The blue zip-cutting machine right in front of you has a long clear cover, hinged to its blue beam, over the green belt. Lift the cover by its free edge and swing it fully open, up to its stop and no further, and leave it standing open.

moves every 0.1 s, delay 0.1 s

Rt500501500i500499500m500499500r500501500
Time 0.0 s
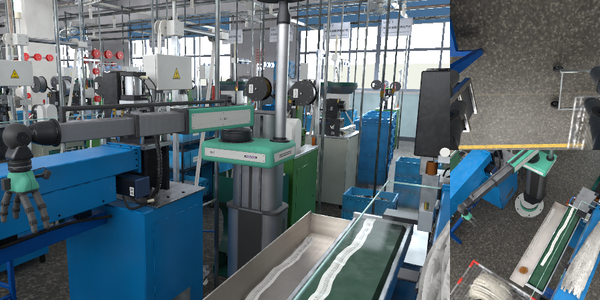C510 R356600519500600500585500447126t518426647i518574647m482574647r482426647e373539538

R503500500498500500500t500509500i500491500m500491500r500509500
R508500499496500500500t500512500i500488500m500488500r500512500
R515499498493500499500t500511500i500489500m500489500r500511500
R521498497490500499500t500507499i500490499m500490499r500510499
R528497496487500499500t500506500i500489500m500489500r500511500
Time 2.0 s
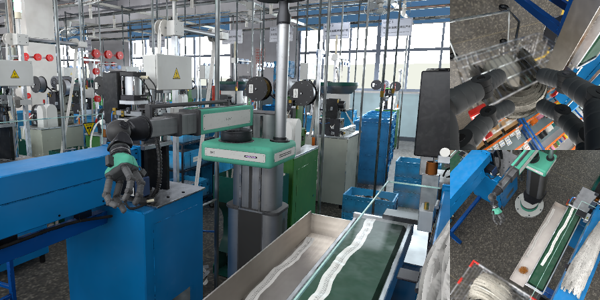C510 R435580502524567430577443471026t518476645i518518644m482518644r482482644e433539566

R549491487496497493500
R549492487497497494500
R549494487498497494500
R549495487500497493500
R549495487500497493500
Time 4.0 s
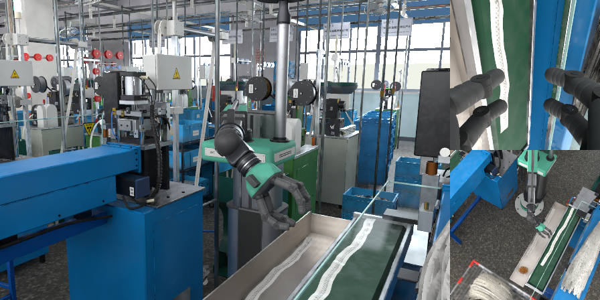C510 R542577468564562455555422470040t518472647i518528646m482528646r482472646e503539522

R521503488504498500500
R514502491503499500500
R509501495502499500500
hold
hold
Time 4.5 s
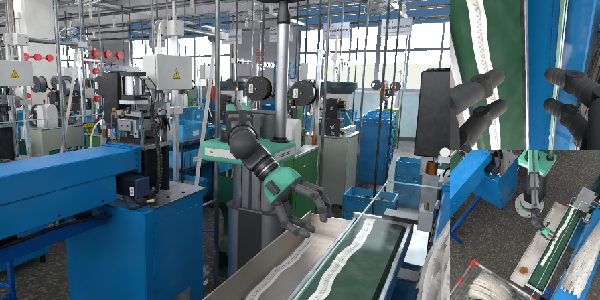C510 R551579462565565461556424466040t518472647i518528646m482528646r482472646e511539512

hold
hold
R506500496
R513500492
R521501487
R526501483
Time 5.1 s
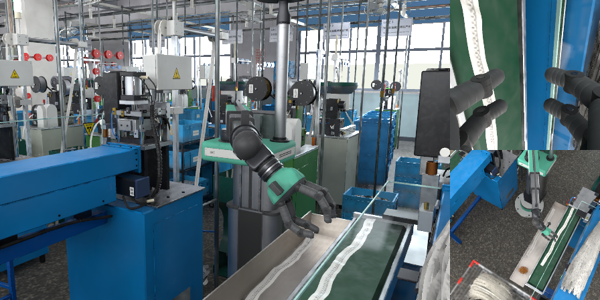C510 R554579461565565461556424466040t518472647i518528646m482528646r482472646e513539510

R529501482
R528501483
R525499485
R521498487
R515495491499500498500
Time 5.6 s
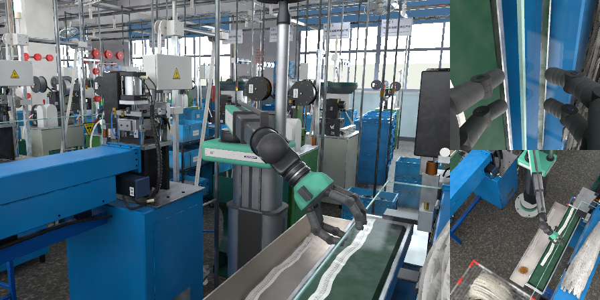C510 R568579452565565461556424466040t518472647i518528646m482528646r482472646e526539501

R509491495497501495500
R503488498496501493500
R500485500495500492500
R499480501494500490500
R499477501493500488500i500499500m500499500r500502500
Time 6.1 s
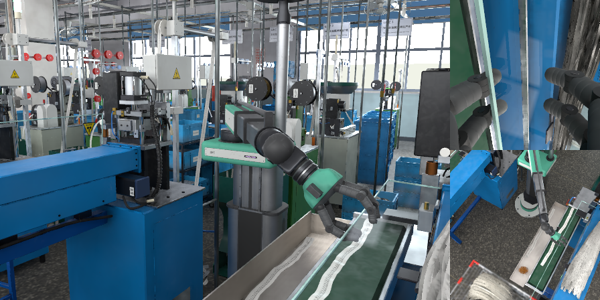C510 R573574449570557457549418470043t518469647i518528646m482528646r482472647e528539500

R500474500493500488500t500506499i500493499m500493499r500509498
R502471499492500488500t500509498i500488497m500488497r500515496
R505470498492500487500t500508498i500490497m500490497
R507471496492500487500i500495499m500495499r500510498
R510472494493500488500t500502500i500500501m500500501r500506499
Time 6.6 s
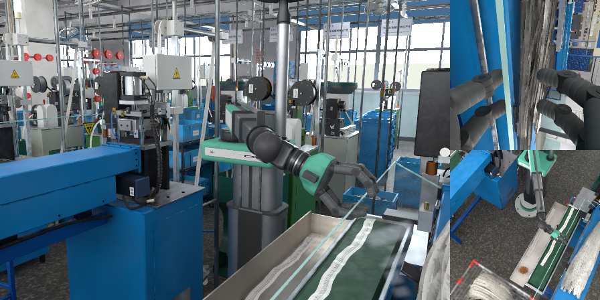C510 R574559448580533451528406483027t518475646i518518644m482518644r482476646e523538504

R513474492493500489500t500500501i500503502m500503502r500503500
R516477490494500490500t500499501i500504502m500504502r500503500
R518479489494500491500r500502500
R520482489495500493500i500503501m500503501
R521485488496500494500i500502500m500502500r500502499
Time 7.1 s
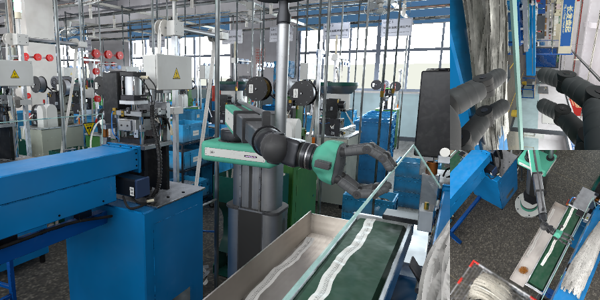C510 R581545444585511448509401494030t518475647i518521646m482521646r482475647e527538500

R520489488497500495500t500498500i500506500m500506500r500498500
R519492488498500496500t500497500i500506500m500506500r500496500
R518494489498500497500
R516496490498500498500r500496500
R513497492
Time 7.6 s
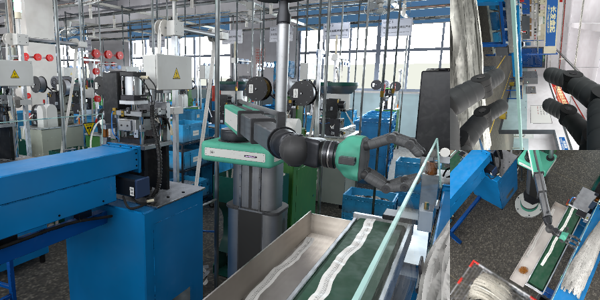C510 R592539437585502448501400499039t518472647i518527646m482527646r482473646e537538494

R511498494
R509499495
R506500497500500499500r500501500
R504500498
R502500498
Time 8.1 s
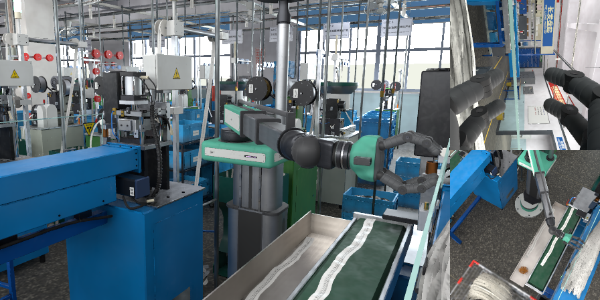C510 R598539434585500448500400500040t518472647i518528646m482528646r482470646e542539491

R501500499r500501500
R501500499
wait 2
R493501505500500501500t500490500i500509500m500509500r500492501
R483503510501500502500t500479499i500517500m500517500r500481500
R472508516502500504500t500481500i500519500m500519500r500481500
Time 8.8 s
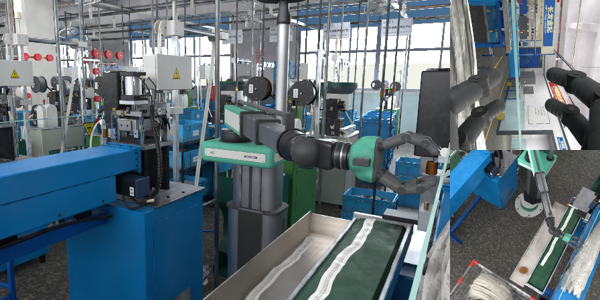C510 R596539435585501448500400500050t518466647i518532647m482532647r482468647e541539491

R467514520503499506500t500490500i500513500m500513500
R464521523505499508500r500495500
R464527523507500511500
R465531521508500513500
R466533520509500514500
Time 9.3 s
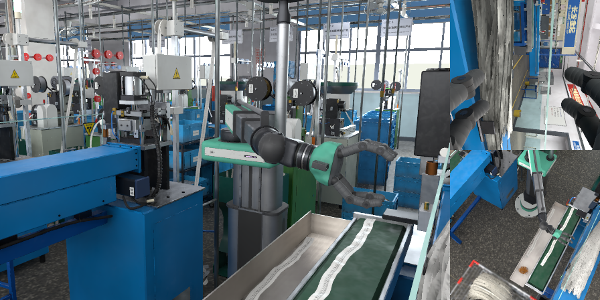C510 R577550447584519449516402490080t518452647i518548647m482548647r482452647e526538502

R467534519509500514500
R469533519509500514500
R472530517508500513500
R477526515507500512500
R483520511505500509500
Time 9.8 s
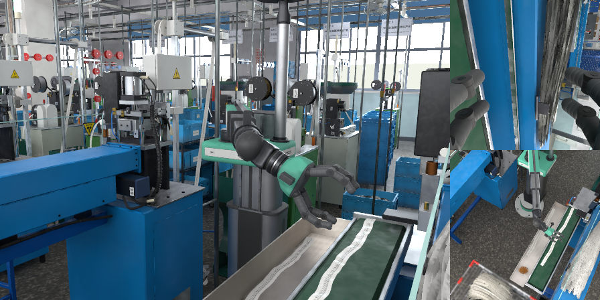C510 R560567457576546454539411476080t518452647i518548647m482548647r482452647e514539510

R488513507504500506500
R493507503502500504500
hold
hold
hold
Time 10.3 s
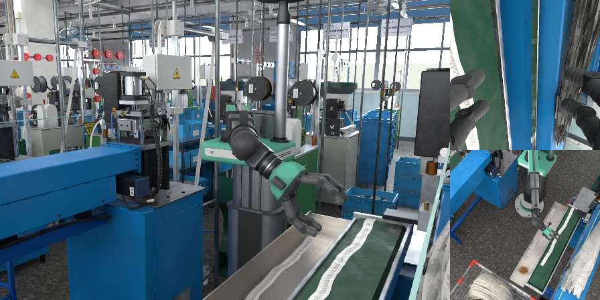C510 R556572459572554456547416472080t518452647i518548647m482548647r482452647e512539511

hold
hold
hold
hold
hold
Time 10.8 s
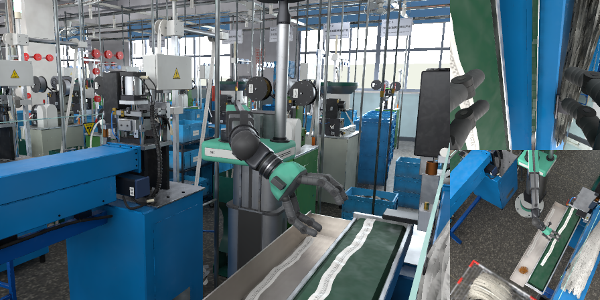C510 R556572459572554456547416472080t518452647i518548647m482548647r482452647e512539511

hold
hold
hold
hold
hold
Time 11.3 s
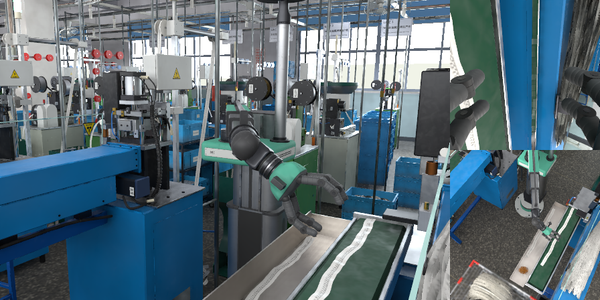C510 R556572459572554456547416472080t518452647i518548647m482548647r482452647e512539511

done
